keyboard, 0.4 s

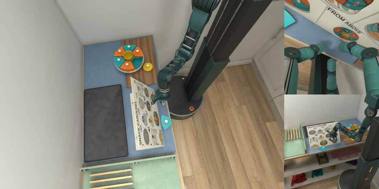R 58 1015 370, -14 99 10, -20 -13 97, 31, tips 0 -23 152, 21 12 153, -21 12 152. Base. Camera 1117, -6 93 37, 100 6 0

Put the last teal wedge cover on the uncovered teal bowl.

> d21 f13 s63 i1 q16 l1
